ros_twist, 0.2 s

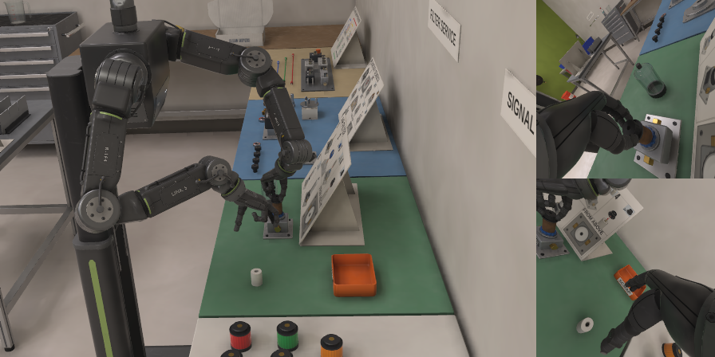R 371 -209 182, 0 0 -100, 97 26 0, 81, tips 13 -11 103, 20 89 104, 5 90 105, -8 34 56, -18 33 50. L 419 82 116, 0 0 -100, 76 -66 0, 19, tips 13 -23 104, 20 -56 105, 5 -54 104, -8 -36 47, -18 -35 43. Base. Camera 482 -1682 1002, -4 90 -42, 100 3 -5

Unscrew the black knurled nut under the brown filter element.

right_twist: {linear: {x: 0.000, y: 0.002, z: 0.000}, angular: {x: 0.00, y: 0.00, z: 0.00}}
right_gripper: {position: 0.081}
right_thumb: {thumb_x: 0.000, thumb_y: 0.000, thumb_z: 0.000}
right_index: {index_x: 0.000, index_y: 0.000, index_z: 0.000}
right_middle: {middle_x: 0.000, middle_y: 0.000, middle_z: 0.000}
right_ring: {ring_x: 0.000, ring_y: 0.000, ring_z: 0.000}
right_little: {little_x: 0.000, little_y: 0.000, little_z: 0.000}
left_twist: {linear: {x: 0.002, y: 0.000, z: -0.001}, angular: {x: -0.02, y: 0.00, z: 1.97}}
left_gripper: {position: 0.005}
left_thumb: {thumb_x: 0.000, thumb_y: 0.005, thumb_z: 0.000}
left_index: {index_x: 0.000, index_y: 0.000, index_z: 0.000}
left_middle: {middle_x: 0.000, middle_y: 0.000, middle_z: 0.000}
left_ring: {ring_x: 0.000, ring_y: 0.000, ring_z: 0.000}
left_little: {little_x: 0.000, little_y: 0.000, little_z: 0.000}
cmd_vel: {linear: {x: 0.000, y: 0.000}, angular: {z: 0.00}}
